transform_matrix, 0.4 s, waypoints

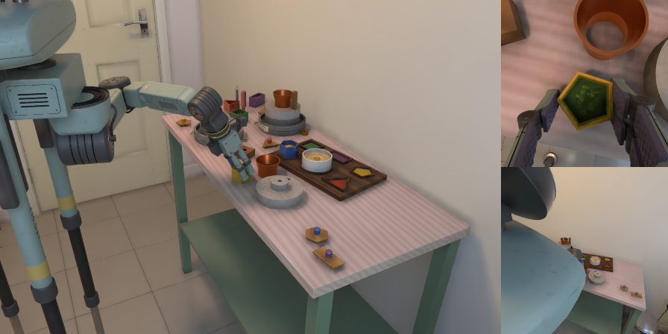R 596 161 38, 38 22 -90, 50 -87 0, 54. Base. Camera 471 -943 650, 12 87 -48, 99 -14 0
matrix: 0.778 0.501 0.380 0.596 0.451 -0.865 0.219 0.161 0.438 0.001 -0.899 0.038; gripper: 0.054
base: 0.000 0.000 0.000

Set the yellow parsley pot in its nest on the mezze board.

matrix: 0.778 0.500 0.381 0.597 0.451 -0.866 0.217 0.162 0.439 0.003 -0.899 0.053; gripper: 0.044
